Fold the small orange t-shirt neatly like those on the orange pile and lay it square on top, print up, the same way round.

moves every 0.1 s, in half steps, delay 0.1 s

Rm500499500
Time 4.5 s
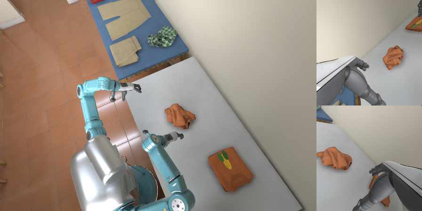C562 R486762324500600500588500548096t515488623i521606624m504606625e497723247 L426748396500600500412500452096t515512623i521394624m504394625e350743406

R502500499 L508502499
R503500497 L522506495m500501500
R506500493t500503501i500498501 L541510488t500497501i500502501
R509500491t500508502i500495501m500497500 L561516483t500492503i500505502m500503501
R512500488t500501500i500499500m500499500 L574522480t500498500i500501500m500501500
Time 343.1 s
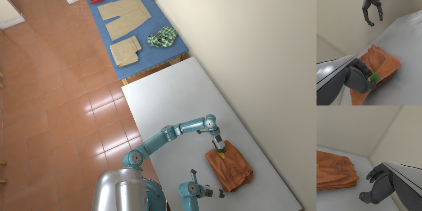C562 R541791262523596514593483466041t515519624i521575626m504575626e505751191 L558814325510598485452517586011t515465624i521439625m504439625e480796348

L497486503t500509500i500493500m500493499
L499482503t500510500i500490500m500490500
L501482502t500510500i500489500m500489500
L500486500t500507500
L500488500
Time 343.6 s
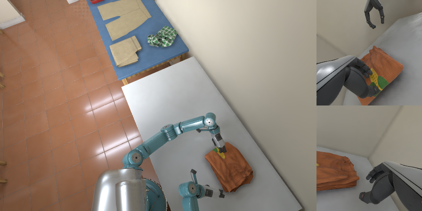C562 R541791262523596514593483466041t515519624i521575626m504575626e505751191 L558810325510598485452517586040t515480624i521426625m504426625e480795349

L502486499
L502484499
L501484497
L501486497
L501486497
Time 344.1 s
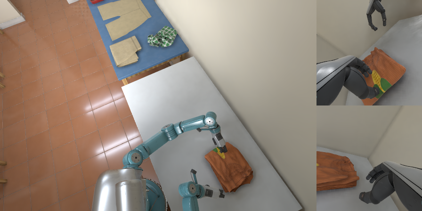C562 R541791262523596514593483466041t515519624i521575626m504575626e505751191 L558806325510598485452517586043t515482624i521424625m504424625e482793349

L503486497
L502486495
hold
hold
L500500500
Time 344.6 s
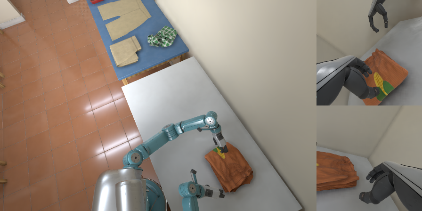C562 R541791262523596514593483466041t515519624i521575626m504575626e505751191 L559803324510598486452517586043t515482624i521424625m504424625e483791348

hold
Ri500499500m500499500 L502498499t500499500i500501500
R503502503 L505498496
R507502506t500501500i500498500 L509496491502500499500t500498500i500502500m500502500
R510504508503500501500t500505499i500496499m500499499 L518494485504498498500t500495500i500502500m500501500
R514506511503502501500t500502500i500497500m500497500 L524490480504496498500t500498500m500502500
R517510514505502502500t500505499i500496499 L529492476506496499500t500496500i500503500
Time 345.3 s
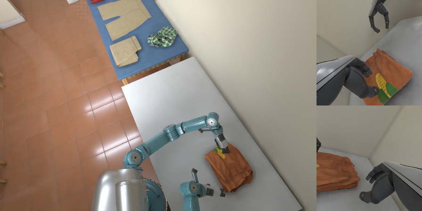C562 R542792264523596515593483466036t515521624i521572625m504574625e505752192 L561802322510599487451516586039t515479624i521426625m504425625e484790347

R518510516505502502500t501512498i500492498m500496499 L530492475506496499500t501487497i500509498m500505499
R519510518505502502500t500503500i500498500m500497500 L531494473506496499500t500497500i500504500m500504500
R520512520505502502500t500506499i500495499m500497499 L531494473505496498500t500495499i500503500m500502500
R522512519505502502500t499497501i500502501m500499500 L531496473507496497500t501487497i500509499m500505499
R522512519507504501500t500501500i500500501 L531498473507496497500t500499501i500502501m500504501
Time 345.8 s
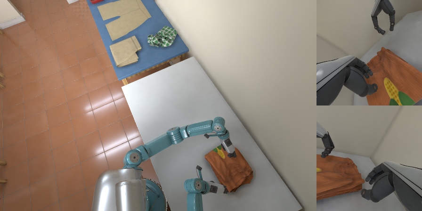C562 R548795269521596519592487463023t515529623i521566624m504569625e504754195 L570800315512599493448512585026t515472623i521432625m504430625e491786341

R522514519507504501500t501511497i500493498m500496499 L533498472505496498500i500501501m500504501
R522516521507504501500t500502501i500497501m500496501 L532500474505496498500t499505502i500500501m500503501
R522514521507504501500i500498501 L532502474507496497500t500497499i500504499m500502499
R522514521507504501500t499498502i500500501m500497501 L532504474507496497500t501487496i500509497m500504498
R522516521505504502500t500503499i500496499m500498499 L531506473507494497500t500499500i500501500m500501500
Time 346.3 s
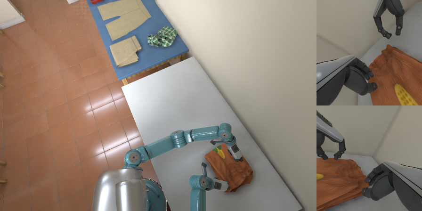C562 R554799275520595525591491459018t515531624i521563626m504565625e503758202 L579800308514599500445508583013t516465623i521440624m504436624e497782332

R523518522507504501500t501513496i500491497m500495498 L531510473506494495500t500495499i500504499m500503500
R524520524507504501500t500500501i500499500m500499500 L530514475506494495500t499506503i500497502m500500501
R523520522507506501500t500505499i500497499m500498500 L530514475507496497500t500501502i500501501m500504501
R522518521506506499500t499495502i500503502m500500501 L527516477507496497500t500497499i500502499m500502499
R519516518506504499500t500501500i500501500 L524514480505496496500t500499500i500502500m500502500
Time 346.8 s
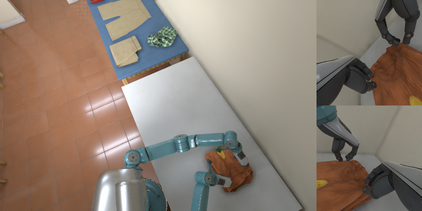C562 R560803280520594529589495455008t515537623i521558624m504561625e501761208 L587803302517598507442504581012t515466624i521440625m504439626e500779326

R516514515504504500500t501508498i500496499m500497499 L518512485503496497500t500498500i500501500m500501500
R511510510t500499500i500499500m500498500 L513508490503498497500t500493498i500504499m500503499
R504504505502502499500t500502500i500499500m500499500 L506504495t500499500i500501500m500501500
R501500502t501508497i499494498m500497499 Lt500503501i500499501m500501501
Rt500498500i500501500m500500501 Lm500500501
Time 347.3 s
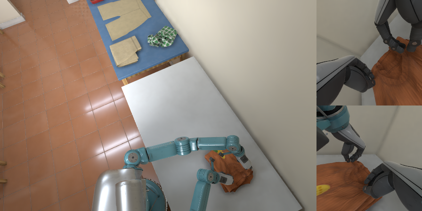C562 R563806283521593531588496452005t515539623i521557624m504560625e499763214 L590806299519598510440504580003t515461623i521444625m504441625e501779322

Rt500503499i500497500m500498500 Lt500503501
Rt499493503i500504502m500500501
R500502500 L500502500
R500504500i500503501 L500506500
R500508500t500498500 L500508500
R500510500 L500510500
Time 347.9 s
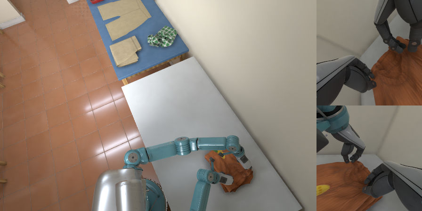C562 R563806283521593531588496452008t515536625i521558626m504558625e499764214 L590807299519598509440504580008t515465624i521442626m504441625e501779322

R500510500 L500510500
R500512500 L500512500
R500512500 L500512500
R500512500 L500512500
R500510500 L500512500
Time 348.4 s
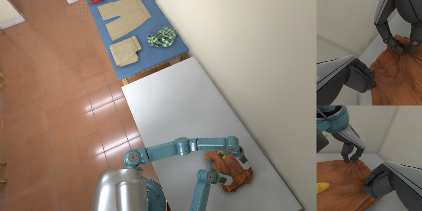C562 R563809283521593531588496452008t515535624i521558626m504558625e499765214 L590809299519598509440504580008t515465624i521442626m504441625e501781322

R500510500 L500512500
R500510500 L500512500
R500510500 L500510500
R500512500 L500510500
R498512501 L500512500
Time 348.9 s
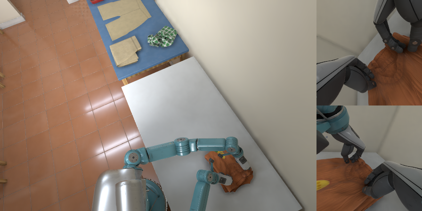C562 R563812283521593531588496452008t515535624i521558626m504558625e499767214 L590812299519598509440504580008t515465624i521442626m504441625e501782322

R498512501 L500512500
R500510500 L500512500
R500508500 L500510500
R500506500 L500508500
R500504500
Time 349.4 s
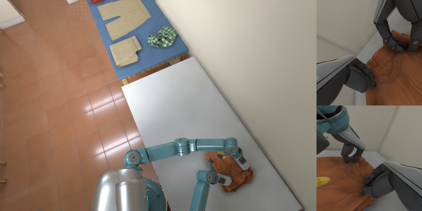C562 R563815283521593531588496452008t515535624i521558626m504558625e499768214 L590815299519598509440504580008t515465624i521442626m504441625e500784322

hold
L500502500
Rm500501500
hold
L502500499t500501500
R501502497
R502502495 L503500497
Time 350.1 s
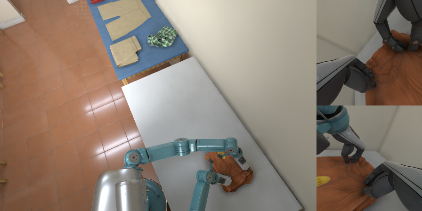C562 R563815283521593531588496452008t515535624i521558626m504559625e499768214 L590816299519598509440504580008t515465624i521442626m504441625e500784322

R502502495t500499501 L504502494
R501500493499500498500 L503500492499500498500
R503500492499502498500 L502500490
R504500489499502498500 L505502491
R504502489499502498500 L505502491499500498500t500499500
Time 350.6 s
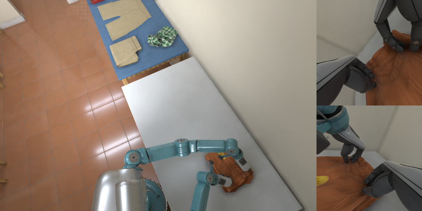C562 R563815281522593531587495452009t515534625i521558626m504559625e500768212 L591816297520598509440505580009t515466624i521442626m504441625e500784321

R504502489t500501499 L505500491
R502502490 L504500489497500499500
R502502490499502498500 L504500489
R502500490 L504500489499500498500
R502500490499502498500 L505500491
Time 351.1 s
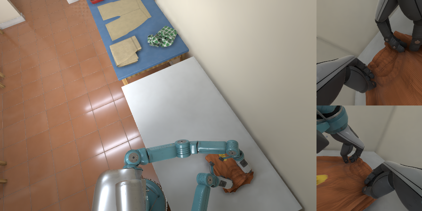C562 R564816279524592530587494451009t515535624i521558626m504559625e501768210 L592816294521597508440506580008t515465625i521442626m504441625e501784319

R502500490 L505502491499500498500
R502502490499500498500 L505500491
R503502492 L503502492499500498500
R501502493 L504500494
R500500496 L502502495
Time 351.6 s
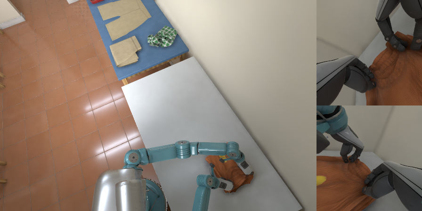C562 R565816276525592529586492450009t515535624i521558626m504559625e501768208 L593816292523597507441508580008t515465625i521442626m504441625e501784318

R501500497
R502500499500502500500
Rt499501500
hold
hold
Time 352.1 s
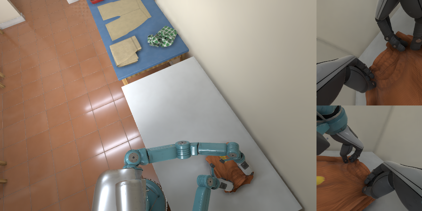C562 R565816276525592529586492449008t515535624i521558626m504559625e502768207 L593816292523597507441508580008t515465625i521442626m504441625e502784317

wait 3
R499502498499500498500 L500500500497500499500
hold
R501502497497502497500 L502502499497502497500
R502504495496502495500 L503504497494502496500
R502504495497502493500 L503506497494502496500
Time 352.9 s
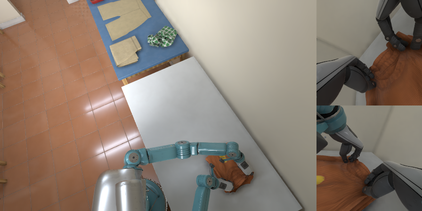C562 R565816275527592527585490449008t515535624i521558626m504559625e502768208 L594816291524597505441511580008t515465625i521442626m504441625e501784317

R501504493497502493500 L502504495496502495500
R500504491498502495500 L503502492496502495500
R502504490498504496500 L505502491496502495500
R503504492498504496500 L504502489497502497500
R503502492498502496500 L505502491497500497500
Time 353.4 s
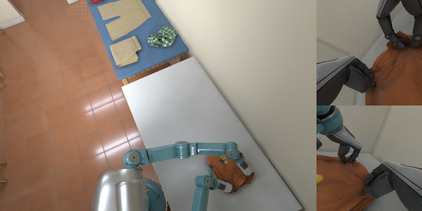C562 R565817273533591525583485447008t515535624i521558626m504559625e502769207 L595817289528596500443516581008t515465625i521442626m504442625e501786318

R502502490498502496500 L505502491
R504502489e501508493 L504502489498502496500
R504502489501502497500t500499500e502514490 L504502489
R502502490501502497500e502514490 L505502491499500498500
R504502489499502498500e503510492 L505502491497500499500
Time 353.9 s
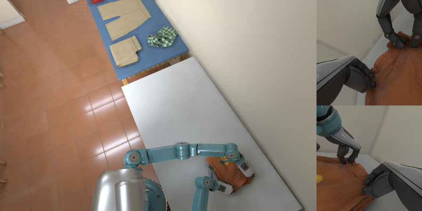C562 R566817271536590524582482446009t515535624i521558626m504559625e502770205 L596817287530595498444519581008t515465625i521442626m504442625e501787316

R504502489t499501500e503506492 L504502489
R504502489499500498500 L504502489499500498500
R505500491 L504500489
R503500492 L503502492t501500499
R502500495 L504500494
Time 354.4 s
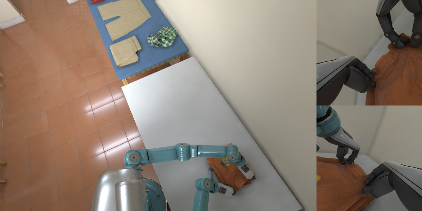C562 R567817268537590523581481445009t515535625i521558626m504559625e503772203 L597817284531595497444520581008t515465625i521442626m504442625e501787315

R502502495
L501500497
Lt501499500
hold
Rt499501499
hold
Lt500499501
hold
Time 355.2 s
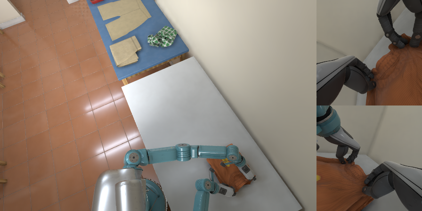C562 R567818267537590523581481445008t515536624i521558626m504559625e503772202 L597817284531595497444520581008t515465624i521442626m504442625e501786314

Rt498500500
hold
R500500500
hold
Lt501499499
hold
Rt500500501
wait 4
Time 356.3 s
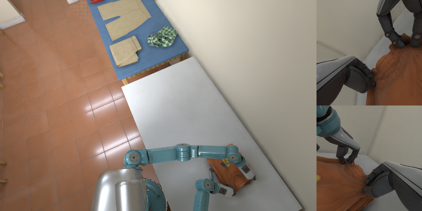C562 R567817267537590523581481445008t515535625i521558626m504559625e503772202 L597817284531595497444520581008t515465624i521442626m504442625e501786314

R502494499 L502494499
R502486499t500500499i500501500 L503486497t500501500i500499500m500499500
R501476497 L502478495
R501470497t500498499i500502500m500501500 L501472497t500502500i500498500m500498500
R501466497t500498500 L500466500
R499466498t500497500i500502500m500503500 L500464500t500503500i500497500m500498500
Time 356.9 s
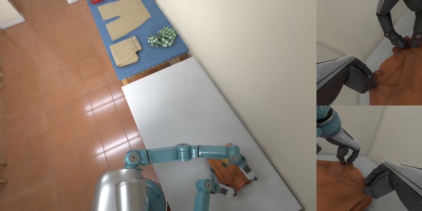C562 R567813267537590523581480445009t515535624i521559626m504559625e504769201 L597813283531595497445520581010t515466624i521441626m504441625e502784314

R492466497498498501500t500497500i500503500m500503500 L497466503501500502500t500503500i500497500m500497500
R483468497497496503500m500503500 L492468506503500503500
R476470496498494505500t500496500i500504500m500504500 L487470510504498505500t500504500i500496500m500496500
R470472496496492506500m500503500 L483472512505498506500t500503500i500498500m500498500
R464474494494492507500t500495500i500505500m500505500 L482474515506498508500t500505500i500495500m500495500
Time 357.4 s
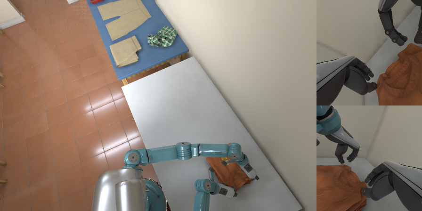C562 R564804266535591523583482448017t515531624i521563626m504563625e504764199 L596804284529596499444518581018t515469624i521437626m504437625e503780315

R461474496494490507500t500497500i500502500m500502500 L481476515506498508500t500502500i500498500m500498500
R460476494497490508500t500495500i500505500m500505500 L481478515506498508500t500505500i500495500m500495500
R462478493496492506500t500498500i500502500m500502500 L481480515506498508500t500502500i500498500m500498500
R464480494494492505500t500496500i500504500m500504500 L481480517506498508500t500505500i500495500m500496500
R465480496494492505500 L480482520505498506500t500502500i500498500m500498500
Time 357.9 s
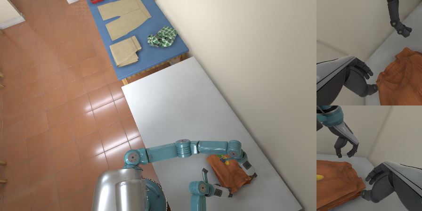C562 R554798265527594522588484455029t515525624i521569626m504569625e505759193 L591798289523597505441509580029t515475624i521431626m504431625e503777318

R465480496493492503500t501496500i500504500m500504500 L479484522503498507500t500504500i500496500m500496500e494492520
R464482494492492501500i500502500m500502500 L478488523503498507500t500502500i500498500m500498500e494492525
R467484495492492501500t500497500i500503500m500503500e496466495 L479488522502498505500t500504500i500497500m500497500
R472488495492494501500t500497500e493456499 L480490520502498505500
R477492497492496501500i500502500m500502500 L485494516502498505500i500498500m500498500
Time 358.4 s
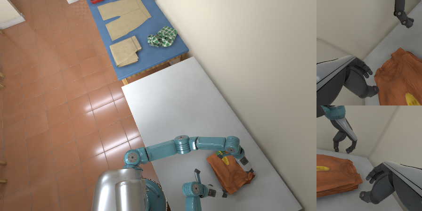C562 R544793263524596517592484463037t515521624i521573626m504573625e505753191 L585794295517598509439503579037t515479624i521427626m504427625e501776323

R484494498496496500500 L490496511502498504500
R493496499498498501500 Lm500499500
hold
R500500500 L500500500
hold
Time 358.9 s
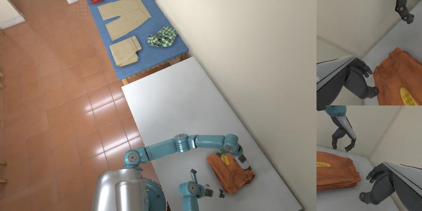C562 R541791262523596514593483466041t515519624i521575626m504575625e504749191 L582793297514598511438500579041t515481624i521425626m504425625e501776325

R501500502t500501500i500499500 L500500500t500499500i500501500m500501500
R504502505m500499500 L502502499
R510504508503500501500t500503500i500497500m500497500 L504506498499500498500t500498500i500503500m500503500
R519506513504502500500t500506499i500496499m500498499 L507508497t501495499i500504499m500502499
R525508517504504500500t500501500i500497500m500498500 L512512497498502496500t500499500i500503500m500502500
R529512520505504502500t500501500 L514514496498502496500t500497500i500503500m500502500
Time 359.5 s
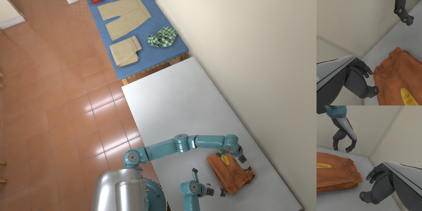C562 R543792264523596515592484465036t515521624i521572625m504573625e504750192 L583794297515598510438501579036t515479624i521428625m504427625e501776325

R531514521507504501500t501509499i500493499m500496500 L514518496498502496500t501487498i500509498m500505499
R531516521507504501500t500500501i500498500m500498500 L514518496500502496500t500497501i500504500m500504500
R530518522507504501500t500502501i500495500m500495500 L514518496500502496500t500498500i500504500m500505500
R530520522509506500500t499501501m500496501 L512518497498502496500t499500501i500501501m500504501
R529520520509506500500t500504500i500496500m500495500 L512520497498500496500t500496500i500502500m500501500
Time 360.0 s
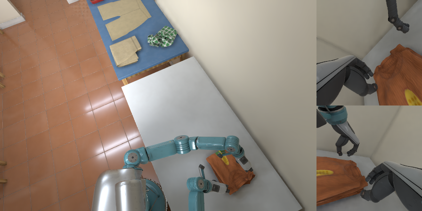C562 R551796270522596520591487461029t515525624i521567625m504570625e504753198 L587798296519598509440504580024t515473624i521434625m504432625e501777323

R528522518507506501500t500505500i500497500m500495500 L512522497t501484496i500509497m500504498
R525526517506506499500t501507498i500496499m500497499 L512524497499500498500t500498500i500504500m500505500
R523528518508506499500t501518494i499488496m500494497 L512524497t500499500i500501500m500501500
R523530516509506500500t500503500i500496500m500496500 L510524498501500497500t500494498i500504499m500503499
R520530515509506500500t499498502m500497501 L507522497501500497500t500500501i500501501m500503500
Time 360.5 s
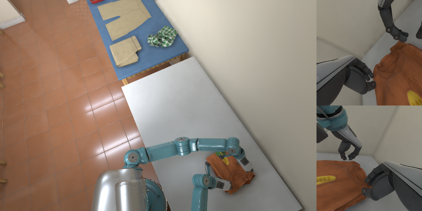C562 R558802275523594525589491455011t516535623i521559624m504562624e502759204 L590804295520598508440506580012t515466623i521440625m504438625e501779321

R517528512506506499500t499495503m500498501 L507520497t500496499i500503500m500503500
R512522508504504498500t500501500i500499500m500499500 L505514498t499505502i500497501m500499501
R509516505504504498500t501512496i500492497m500496498 L504510498t500501500i500501500m500500501
R503508503t500503499i500499500m500499500 L502506499499500498500t501489496i499508497m500504498
Rt500506498i500497499m500498499 Lt500501501i500500501m500502500
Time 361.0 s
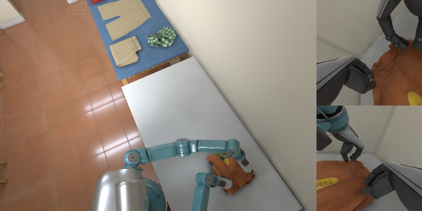C562 R562809278524593529587493450004t515538623i521556624m504558625e501763209 L592809294522597508440506580009t515464623i521441625m504439625e502780320

Rt501508497i500496498m500497499 Lt500497499i500502499m500502499
Rt501508497i500495498 Lt501490497i500506498m500504499
R500500500t501504499i500498499m500499500 Lt500504502i500498501m500500501
R500502500t499491503i500505502m500504502 L501502502
R500504500 L501504502
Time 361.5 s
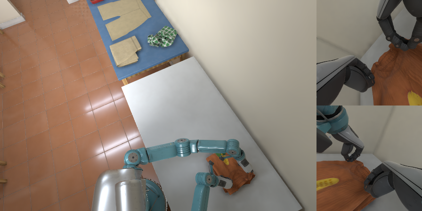C562 R562809278524592529586493450000t516544621i521554623m504554623e501763209 L592809294522597508440507580000t516457622i521446624m504444624e501781320

R500508500 L500506500
R500510500t500497501 L499510498t500501500i500499500
R500510500 L500512500
R500512500 L500512500
R500512500 L500512500
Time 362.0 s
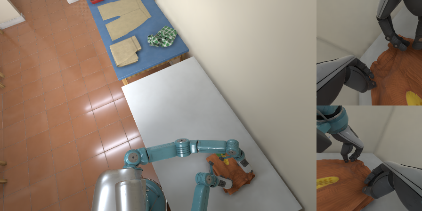C562 R563811278524592529586493450008t515535624i521558625m504559625e501764209 L592811294522597508440507580008t515465625i521442625m504442625e501782320

R500512500 L500512500
R500510500 L500512500
R500510500 L500512500
R502510499 L501510502
R502508499 L501508502
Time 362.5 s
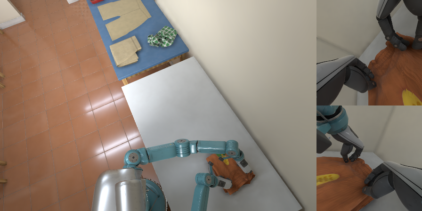C562 R562814278524592529586493450008t515535624i521558625m504559625e501766209 L592814294522597508440507580008t515465625i521442625m504442625e501784320

R500506500 L500506500
hold
hold
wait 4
R501502497
L501502497
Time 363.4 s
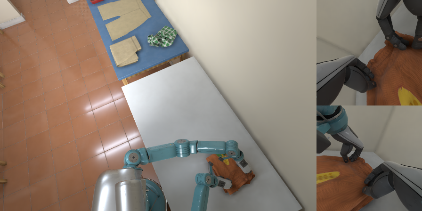C562 R563815278524592529586493450008t515535624i521558625m504559625e501767209 L592815294522597508440507580008t515465625i521442625m504442625e501784320

R502502495 L502502495
R501500493 L503502492
R502502490499502498500 L505500491499502498500
R504502489 L505500491
R504502489 L505502491497500499500
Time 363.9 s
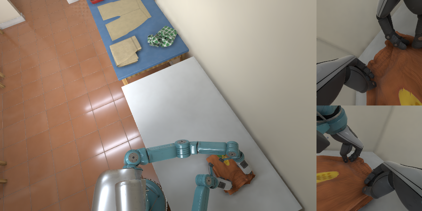C562 R563816277525592529586492449008t515535624i521558625m504559625e501767208 L593816293523597507441508580008t515465625i521442625m504442625e501784319

R504502489 L504502489497500499500
R504502489499502498500 L504502489
R504502489 L505502491
R504502489497502499500 L505502491499500498500
R504502489 L504502489497502499500
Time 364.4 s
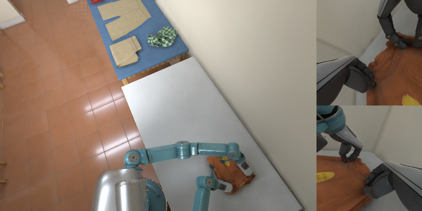C562 R564816274526592528585491448008t515535624i521558625m504559625e502767206 L594816290524597506441509580008t515465625i521442625m504442625e502783317

R504502489499502498500e503508492 L504502489497502499500
R504502489e502514490 L507500490
R503502492e502514490 L505502491499500498500
R503500492499502498500e502510495 L503500492
Re501508497 L504502494
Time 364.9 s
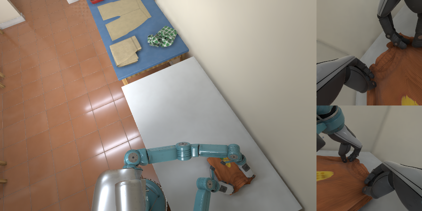C562 R565816271528592527585490448008t515535624i521558625m504559625e503769204 L595816288525597505442511581008t515465625i521442625m504442625e502782315

R503502497
R501500497 L501500497
hold
Rm501500500
hold
Lt500499499
hold
Rm499500500
hold
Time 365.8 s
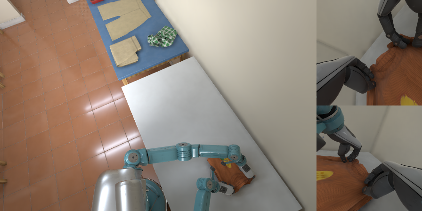C562 R565816270528592527584489447008t515535624i521558625m504558625e503770203 L596816287525597505442511581008t515464624i521442625m504442625e502782314

hold
hold
Lt499500501
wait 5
Rt500500501m500501500
Lt501500499
hold
Rm501501501
Rt500501500
hold
Rt500500499
Lt500500501
Rm499500500
hold
hold
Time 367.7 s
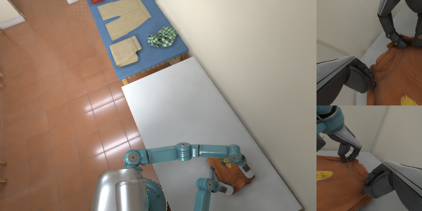C562 R565816270528592527584489447008t515535624i521558625m504559626e503770203 L596816287525597505442511581008t515465625i521442625m504442625e502782314

Rm500499500
hold
R501502497 L501502497497500499500
R502502495499500498500 L502502495t500499499
R502502495m500501500 L504502494499500498500
R501502493498500496500 L506500493498502496500
R503502492 L505502491
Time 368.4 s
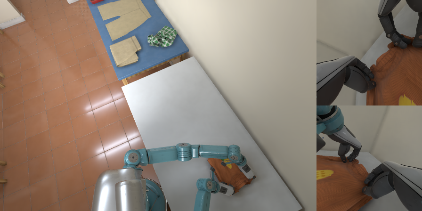C562 R566817269529592526584488447008t515535624i521558625m504558625e503770202 L596817286526596503442513581008t515465624i521442625m504442625e502782314

R505502491499502498500m500501500 L503504492498500496500
R503502492499502498500 L504502494
R501502493 L503502497499500498500
R502502495497500499500 L502502495
hold
